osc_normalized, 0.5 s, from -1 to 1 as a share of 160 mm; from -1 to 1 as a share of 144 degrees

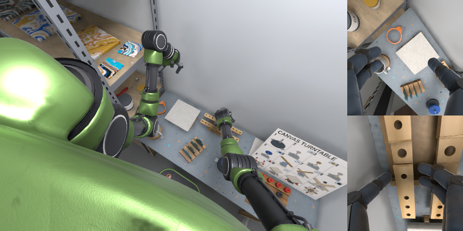R 637 -8 38, 8 0 -100, -100 0 -8, 42, tips 0 -30 146, 12 29 146, -12 29 146. L 545 352 410, 11 17 -98, 71 -71 -4, 74, tips 0 46 145, 12 -45 147, -12 -45 147. Base. Camera 89 36 978, 39 25 -89, 53 -85 0

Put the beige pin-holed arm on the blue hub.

[-0.001, 0.002, -0.013, 0.000, 0.000, 0.000, 0.33, 0.000, 0.000, 0.000, 0.000, 0.000, 0.000, 0.000, 0.000, 0.000, 0.000, 0.000, 0.000, 0.000, 0.000, 0.000, -0.17, 0.000, 0.000, 0.000, 0.000, 0.000, 0.000, 0.000, 0.000, 0.000, 0.000, 0.000, 0.000]
